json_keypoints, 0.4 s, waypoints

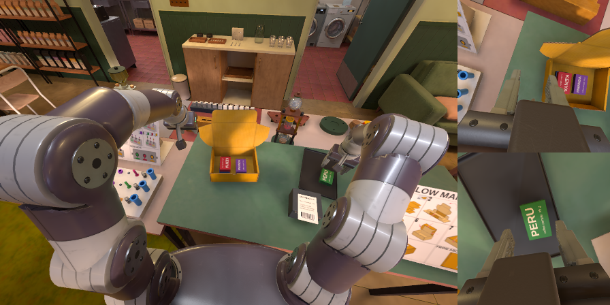R 451 -447 91, 17 -10 -98, -53 -85 0, 65. L 505 149 256, 53 -3 -85, -3 -100 1, 40. Base. Head 0 49. Camera 20 -2 679, 66 0 -75, 0 -100 0
{"right": {"points": [430.7, -435.1, 208.5, 473.8, -411.2, 91.0, 428.6, -483.5, 90.7]}, "left": {"points": [441.6, 151.7, 358.0, 504.5, 118.4, 256.8, 506.4, 178.6, 256.0]}, "base": [0.0, 0.0, 0.000], "head": [0.000, 0.849]}

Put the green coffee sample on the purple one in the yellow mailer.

{"right": {"points": [429.6, -440.7, 205.6, 473.5, -418.0, 88.3, 427.4, -489.8, 88.2]}, "left": {"points": [441.8, 151.9, 357.9, 504.7, 118.7, 256.6, 506.5, 178.8, 255.9]}, "base": [-0.1, 0.1, 0.000]}
